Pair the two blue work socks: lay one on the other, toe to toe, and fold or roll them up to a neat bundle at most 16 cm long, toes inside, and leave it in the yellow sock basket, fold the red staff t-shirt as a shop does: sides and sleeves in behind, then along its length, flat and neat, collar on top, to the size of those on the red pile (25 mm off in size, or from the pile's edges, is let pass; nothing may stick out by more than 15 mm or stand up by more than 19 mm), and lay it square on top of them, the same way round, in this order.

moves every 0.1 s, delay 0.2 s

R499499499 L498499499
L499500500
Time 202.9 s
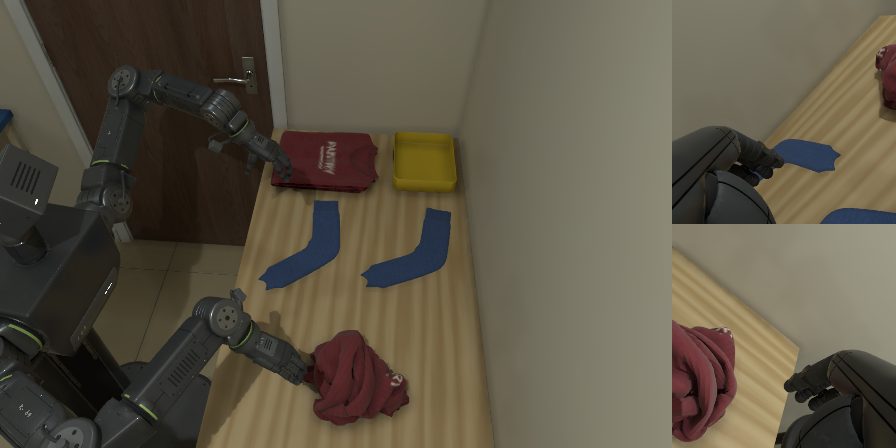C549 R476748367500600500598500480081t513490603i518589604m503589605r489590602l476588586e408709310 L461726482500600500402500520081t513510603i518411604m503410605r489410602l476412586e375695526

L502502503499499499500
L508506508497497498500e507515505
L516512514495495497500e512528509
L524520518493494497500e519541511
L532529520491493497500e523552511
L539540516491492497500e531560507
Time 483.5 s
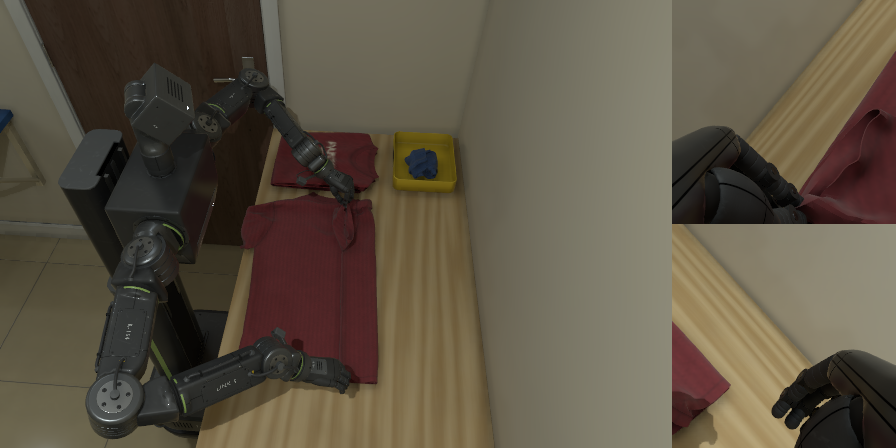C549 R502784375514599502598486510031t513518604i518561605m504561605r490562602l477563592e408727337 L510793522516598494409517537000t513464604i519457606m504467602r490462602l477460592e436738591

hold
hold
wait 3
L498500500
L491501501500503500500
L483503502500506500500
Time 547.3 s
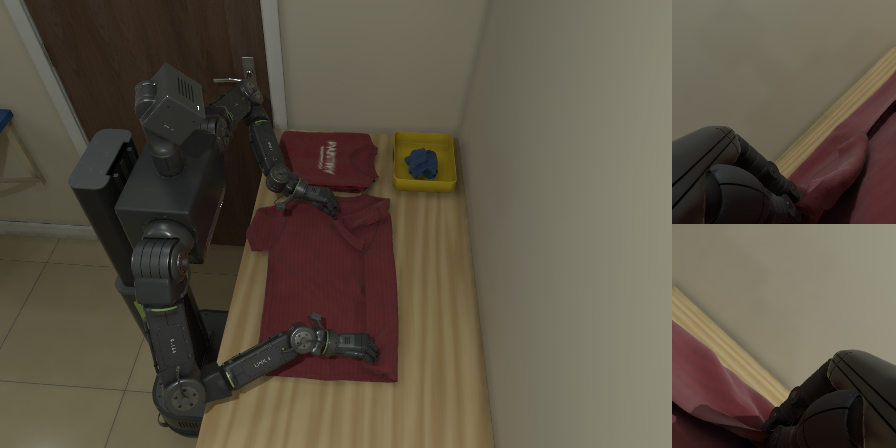C549 R528810406556583499583444499000t512536605i519542605m503540606r489538602l477540592e417789371 L501804519550585487417552521000t512459604i519456606m504463605r489462602l477460592e430748592

L490512504500500498500
R496500498 L491511504
R497500499500501500500 L493507502
L496503501500500499500
hold
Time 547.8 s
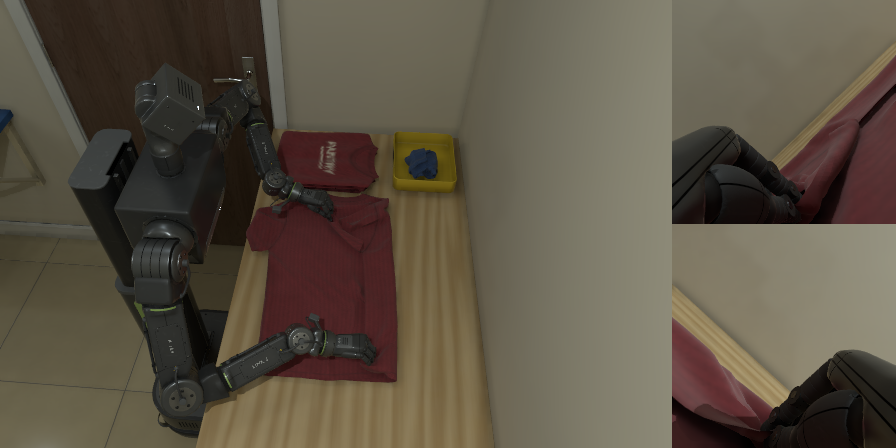C549 R527810405556583499583444499000t512536605i519542605m503540606r489538602l477540592e416789371 L498809520552584487418554521000t512459604i519456606m504463605r489462602l477460592e428749592

hold
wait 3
Rt506534480i496481490m501491494r500504500l498503501 Lt506470481i497519490m501505495r500496500l499496501
Rt502510494i498499498m500505498r499512501l498510501 Lt502493495i498504497m499489502r499487501l498488501
Rt501487499i500516501m500517499r498522502l499518500 Lt501518500i499488499m499482501r500482500l499479501
Rt500481500i500517500r500514500l501518499 Lt502523501i499484500m500483501r500482501l500484500
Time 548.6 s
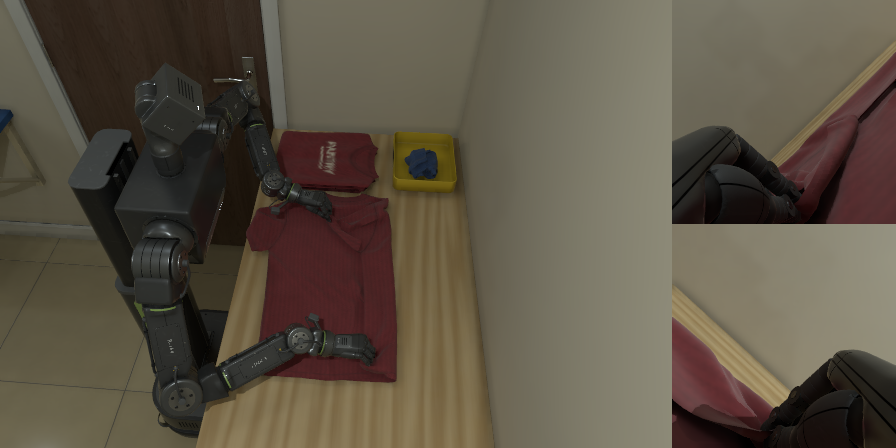C549 R526810405556583499583444498000t512537605i519543606m504543606r489542602l476543592e416789371 L497809520553584487419555521000t511458603i518454606m502461604r489457603l476456593e428749592

Rt501478500i499517499m500516499r501508499 Lt502528501i499485499m500485501r501490499l501492499
Rt500488500i499507499m500507500r501504498 L499500500t501520500i499492499m501491500r501495499l502496499
Rt500497500m500502500 Lt500510500i500499499l501497499
Ri500498500l500501500 Li500501500r500499500
Rt500502500 Lt499501501i500498501m501500500
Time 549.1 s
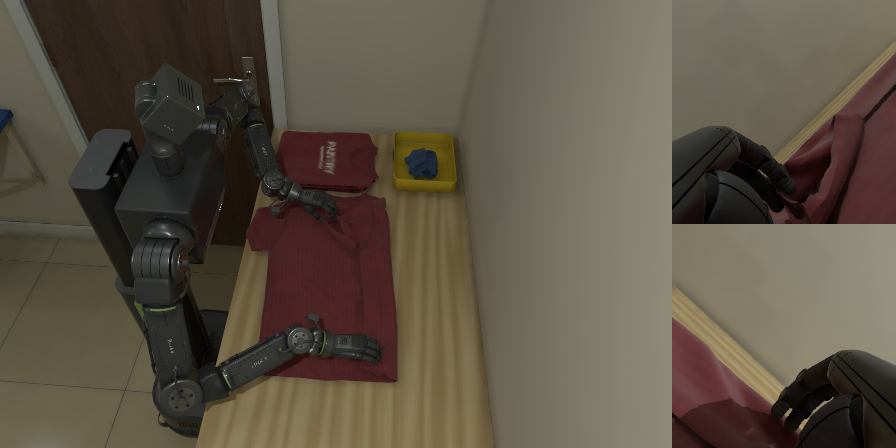C549 R526810405556583499583444498032t513517604i518561605m503561605r489558602l477561592e416789371 L497809520553584487419555521032t513484603i517439605m503442605r490441602l477440592e428749592

Lt500484498i500504499m500504499r500504500l500504500
R497499500t500501500 L497499500t502469492i500512497m500508498
R494498500 L495498500t504460483i500519494m500511496r500504500
R490497500e494497494 L491497500t503474488i500514496m500509497r500504500l500504500
R486495501 L488496501t501494498i500506499m500505499r500506500l500506500
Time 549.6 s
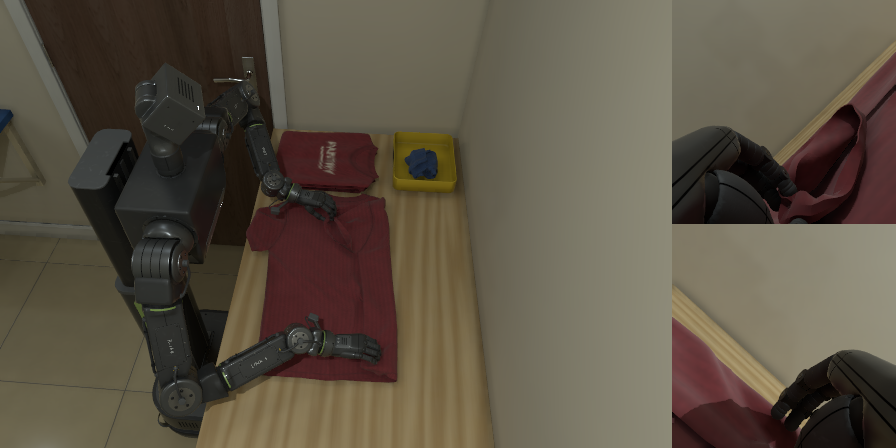C549 R525810406556583499583444498028t513519604i518559605m503560605r489560602l477562592e415789371 L496809520553584487419555521000t514459598i518449603m503449603r490444602l477442592e427749592

R485495501 L487496501t500502502i499503500m500502501
R486496501 L488496500t499505503i499502500r500504500l500504500
R490497500 L491497500t499507504i499501501m500501501r500503500l500503500
Lt499506503i500500501r500503500l500503500
Lt500505502r500503500l500503500
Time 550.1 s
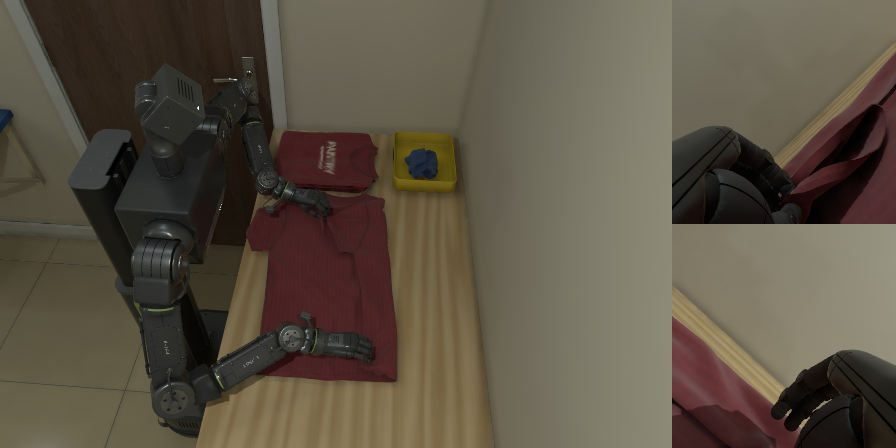C549 R521808406556583499583444498028t513519604i518559605m503560605r489560602l477562592e411788369 L492808521553584487419555521001t513464601i517449604m503450604r490450602l477449592e426746593

Lt500504501m500501500
Lt500503501r500502500l500502500
Lt500503501i500499500
hold
hold
Lt500501501m500500501
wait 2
Lm500501500r500501500l500501500
hold
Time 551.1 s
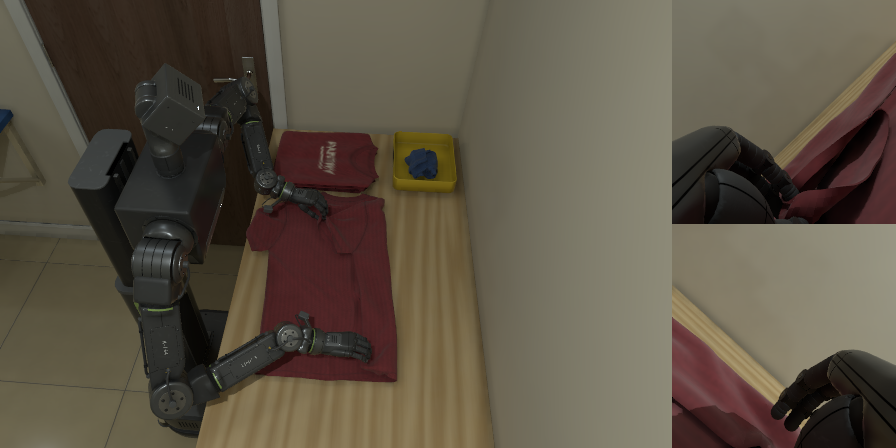C549 R520808406556583499583444498028t513519604i518559605m503560605r489560602l477562592e411788369 L492808521553584487419555521009t513471605i518448605m503451605r490455602l476453592e426746593

hold
Li500501501
hold
Lt500499500m500501500
Lm500502500r500501500l500501500
Lt499505500m500494500r500493500l500496500
Lt498515500m501491499r501492499l500488501
Lm501489501r501488501l499484502
Lm501487502r501484503l500484500
Lm500486502r500483502l502483498
Li500501500m500487500r499485501l502486497
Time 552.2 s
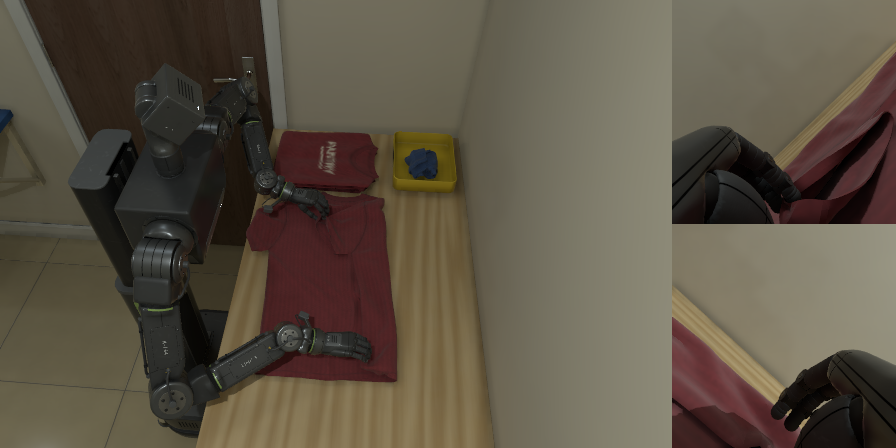C549 R520808406556583499583444498028t513519604i518559605m503560605r489560602l477562592e411788369 L492808521553584487419555521025t511483605i518449606m504442606r490445602l476440594e426746593

Lm500487499r499487499
Lm500488498r499487498l500495499
hold
Ll500497500
Ll500496499
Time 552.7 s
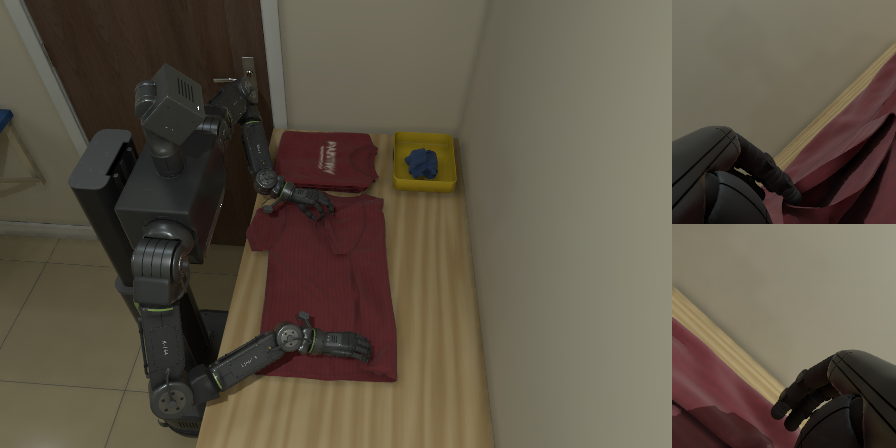C549 R520808406556583499583444498028t513519604i518559605m503560605r489560602l477562592e411788369 L492808521553584487419555521037t511485604i517450606m504422606r490422603l477423591e426746593

Ll500496499
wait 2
R499497500 L499498500
R499491500e500491500 L499491500e501491500
R499482500e500482500 L499482500e501482500
R499475500e500475500 L499475500e500476500
R499475500e499474501 L499475500e500475500
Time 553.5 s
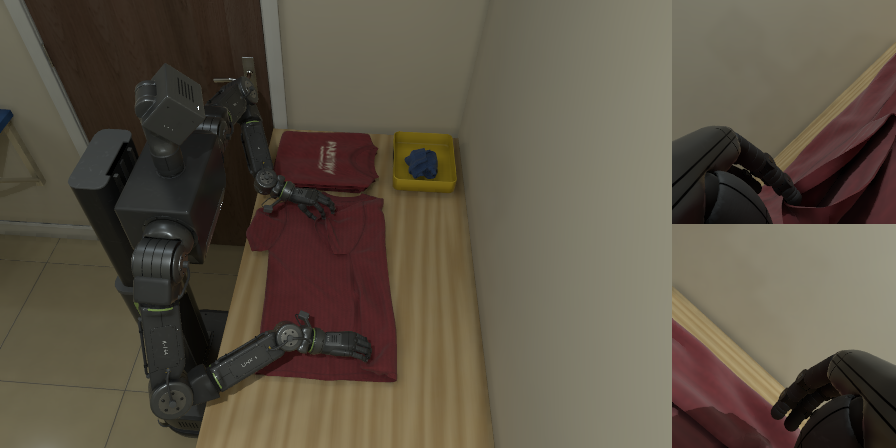C549 R520806406556583499583444498028t513519604i518559605m503560605r489560602l477562592e411785368 L492805521553584487419555521038t511485605i517450606m504419605r489419602l477420590e427744593

R499479500e499479501 L499479500e500480500
Re499487501
hold
hold
hold
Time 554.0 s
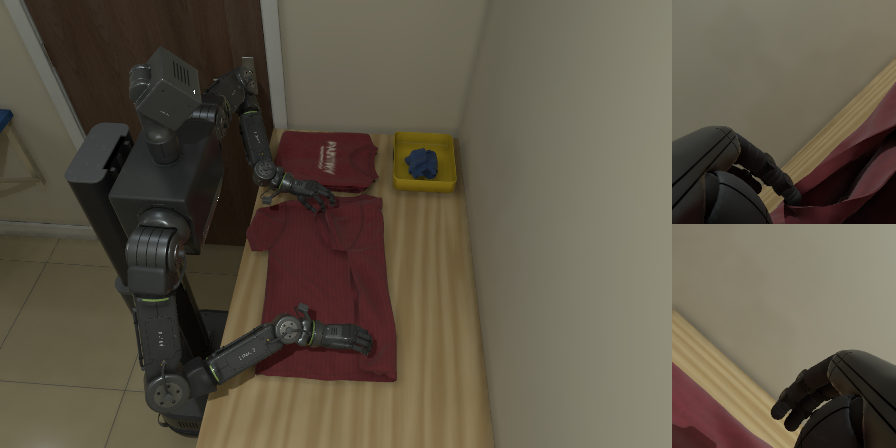C549 R520798406556583499583444498028t513519604i518559605m503560605r489560602l477562592e411777369 L492798521553584487419555521038t511485605i517450606m504419605r489419602l477420590e426736593

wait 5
Li500492500m500488500r500491499l499491495
Li500489501m500482497r499482495l498493497
Li499482502m500482496r498482494l497494497
Li500482501m500482494r498483492l497494497
Li500482499r499488494l497494496
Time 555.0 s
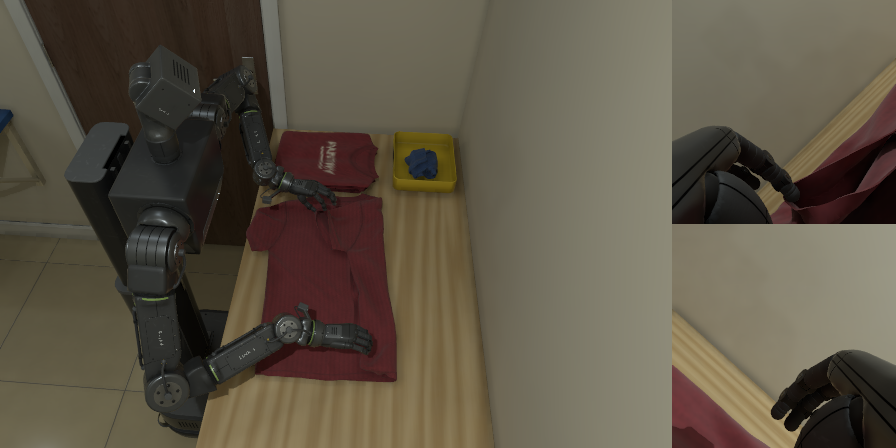C549 R520798406556583499583444498028t513519604i518559605m503560605r489560602l477562592e411777369 L492798521553584487419555521049t511485605i518441606m504406604r489406600l476414587e426736593

Li500485498m500491497r499492496l498494496
Lm500493498r500494497l498495496
Li500494499m500494498r500496498l498495496
Li500496499m500494497l498495495
Li500496499m500496498
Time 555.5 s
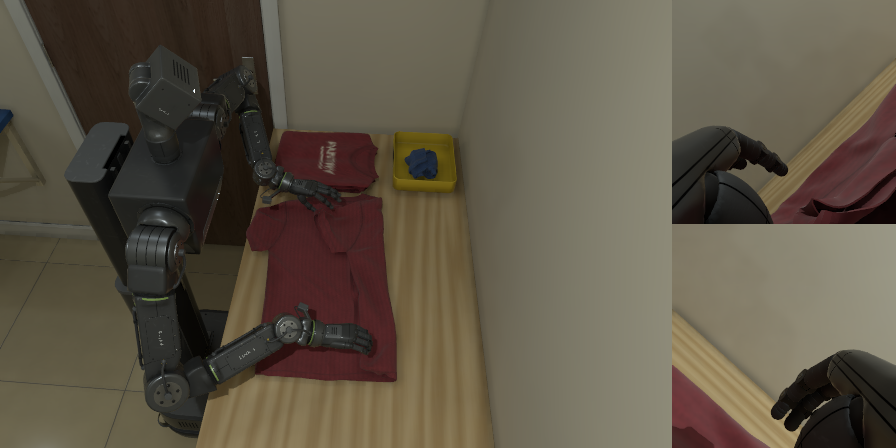C549 R520798406556583499583444498028t513519604i518559605m503560605r489560602l477562592e411777369 L492798521553584487419555521070t511485605i517417606m504388598r487390592l473407582e426736593

Ll499495496
Li500498500
Li500498500
Li500498500
L500500500501500502500
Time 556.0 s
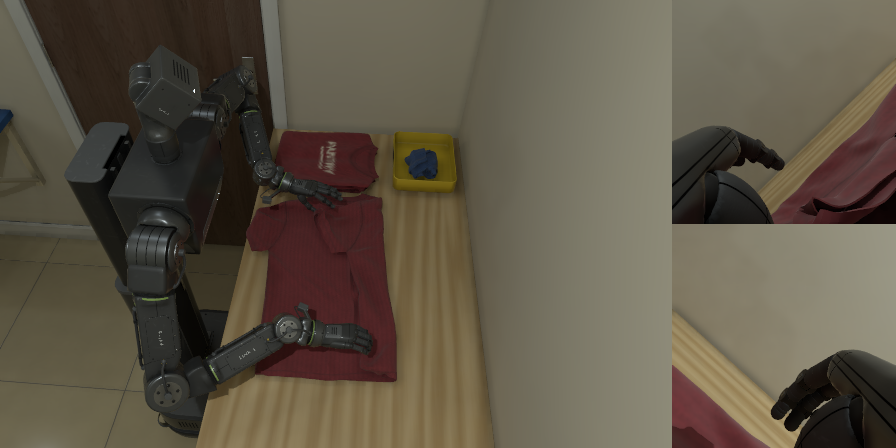C549 R520798406556583499583444498028t513519604i518559605m503560605r489560602l477562592e411777369 L492798521553584487419555521076t511485605i517412605m504383596r487388591l471402578e426736593

L502502499501500506500
L504505499502500510500
L506507499503500513500
L507508499505500515500
L508508499505500517500
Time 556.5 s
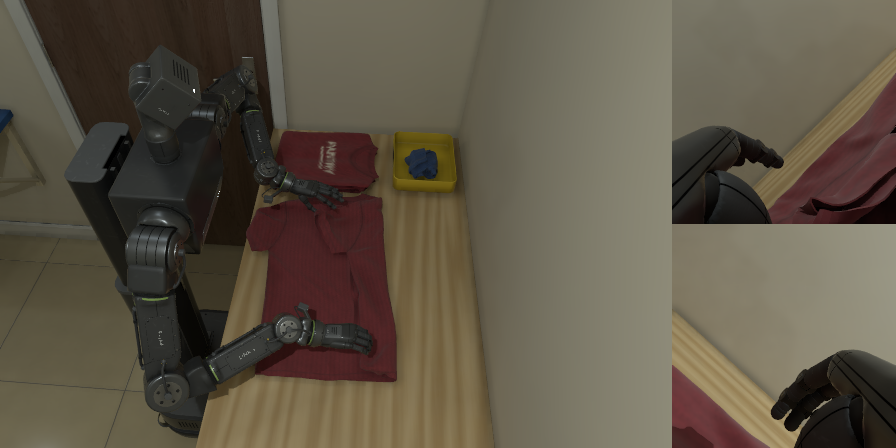C549 R520798406556583499583444498028t513519604i518559605m503560605r489560602l477562592e411777369 L493799521546588488415548521076t511485605i517411604m504383596r487388591l471402578e428736593

L508509499505500518500
L508509499505500519500
L508510499505500519500
L508509499505500518500
L507509499504500517500
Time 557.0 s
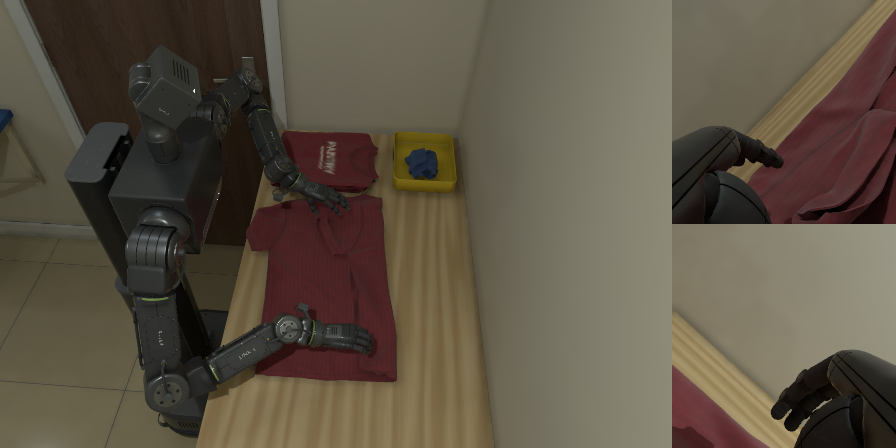C549 R520798406556583499583444498028t513519604i518559605m503560605r489560602l477562592e411777369 L496804521522597495406523524076t511485605i517411604m504383596r487388591l471402578e432739591

L506507499503500514500
L504505499502500511500
hold
hold
hold
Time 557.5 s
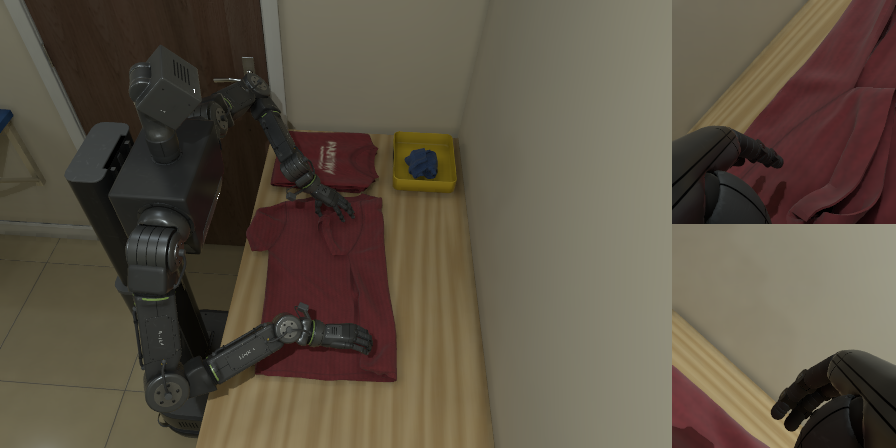C549 R520798406556583499583444498028t513519604i518559605m503560605r489560602l477562592e411777369 L498807521501600499403501524076t511485605i517411604m504383596r487388591l471402578e437742589

hold
hold
Li500505501m500507504r501506504l501502502
Li501509502m500515508r502517510l505509507
Li501509502m499518509r501517509l503509507
Li500509501m499518507r500518508l502510507
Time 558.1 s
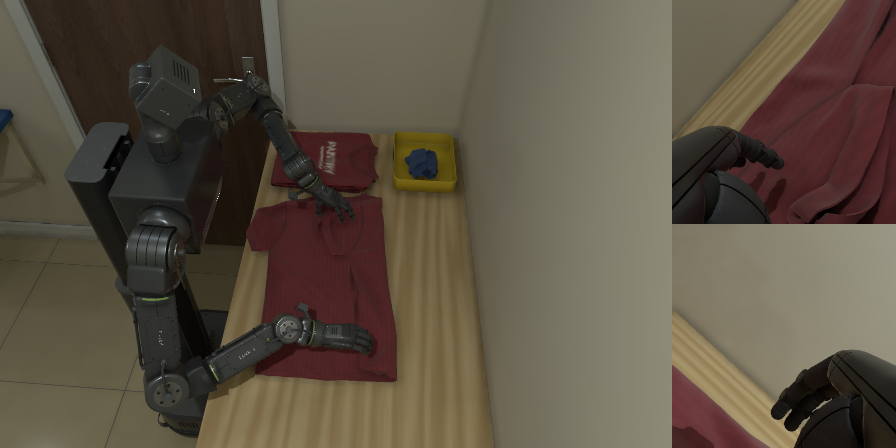C549 R520798406556583499583444498028t513519604i518559605m503560605r489560602l477562592e411777369 L498808521500600500403500524070t511485605i517416605m504389600r488394595l473404580e438742589

Li500507500m500519505r500518505l501510506
Li500505500m500519504r501516503l501510505
Li500505499m500516502r501511501l502511505
Li500505499m500512500r501508500
Lm500507499r500507499
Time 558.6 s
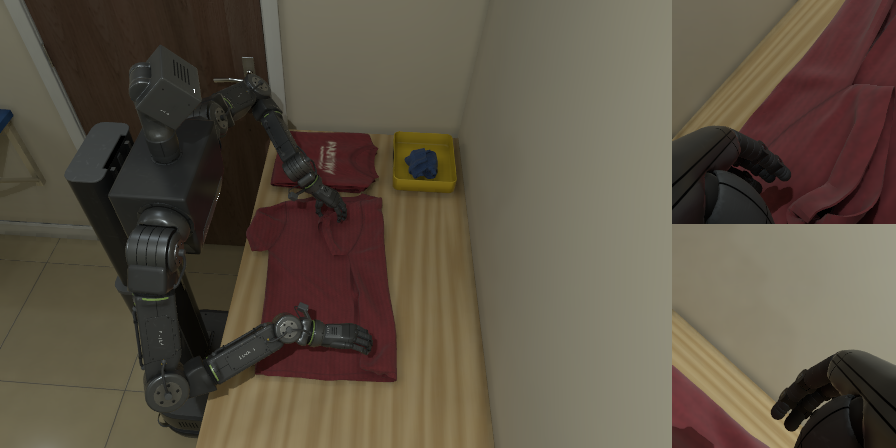C549 R520798406556583499583444498028t513519604i518559605m503560605r489560602l477562592e411777369 L498808521500600500403500524050t511485605i518427606m503419609r489421604l476421590e438742589

Lm500505498r500506499
Lm500505498r500504498
Lm500504498r500502499
hold
hold
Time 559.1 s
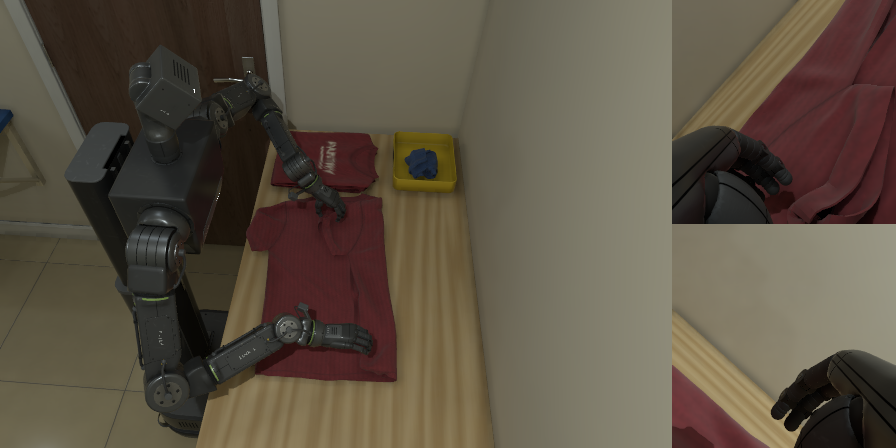C549 R520798406556583499583444498028t513519604i518559605m503560605r489560602l477562592e411777369 L498808521500600500403500524043t511485605i518430605m503430606r489430602l477425592e438742589

L498502500501500501500
L498504500501500503500
L497506500502500505500
L496507500502500506500
L496508500502500506500
L496508500501500507500
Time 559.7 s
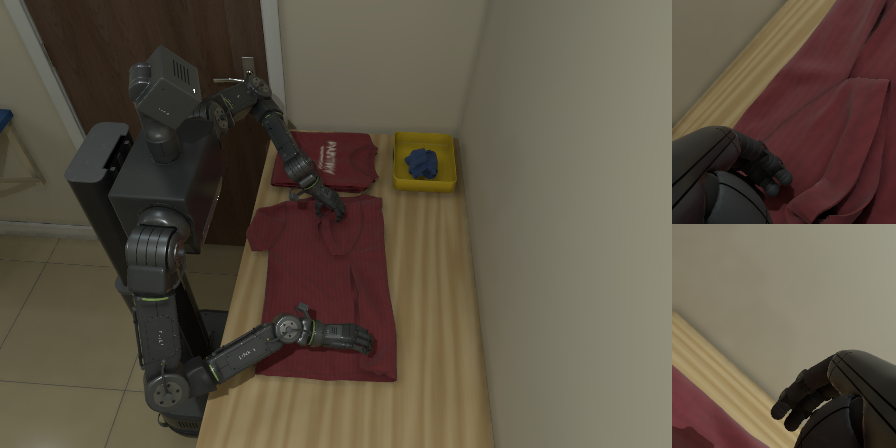C549 R520798406556583499583444498028t513519604i518559605m503560605r489560602l477562592e411777369 L497810521495600501403495524042t511485605i518430605m503430606r489430602l477425592e438743588

L497508501501500506500
L497507501501500505500
hold
L498502500501500502500
hold
